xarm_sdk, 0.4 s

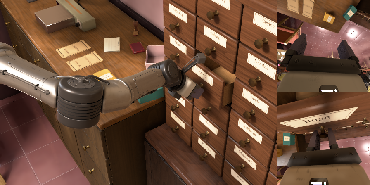R 549 -580 282, 70 -13 -70, -17 -98 0, 25. L 621 24 517, 0 0 -100, 0 -100 0, 94. Base. Camera -182 -1203 1079, 48 60 -64, 75 -66 -6
right.set_servo_cartesian([549.2, -580.4, 282.3, 179.6, -45.3, -9.7])
right.set_gripper_position(229)
left.set_servo_cartesian([620.7, 24.3, 516.9, 180.0, 0.0, 0.0])
left.set_gripper_position(850)
base.move(0.0, 0.0, 0.0)

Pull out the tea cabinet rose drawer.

right.set_servo_cartesian([479.3, -567.3, 282.4, 180.0, -45.2, -9.7])
right.set_gripper_position(8)
left.set_servo_cartesian([620.7, 24.4, 516.9, 180.0, 0.0, 0.0])
base.move(0.0, -0.1, 0.0)
